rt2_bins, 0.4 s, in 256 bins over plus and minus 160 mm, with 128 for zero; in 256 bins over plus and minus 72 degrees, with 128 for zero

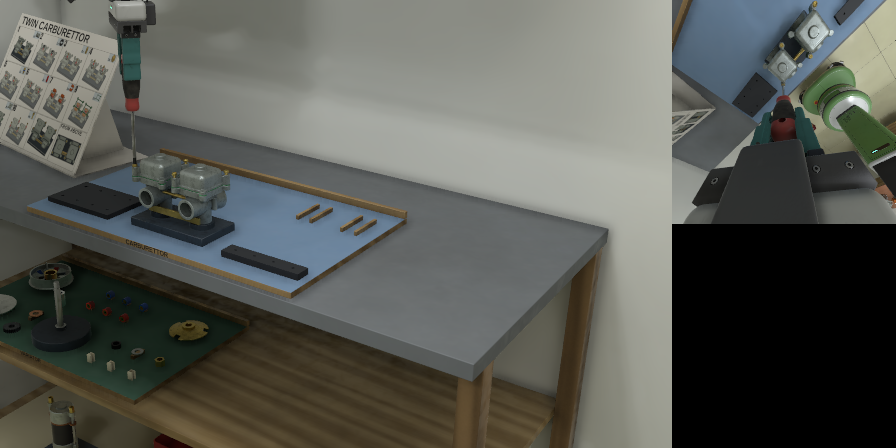R 593 62 299, 0 1 -100, -60 -80 0, 31. Base. Camera -581 -1080 705, 78 48 -39, 53 -85 2

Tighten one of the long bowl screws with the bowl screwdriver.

0 127 128 128 127 128 41 196 128 128 128
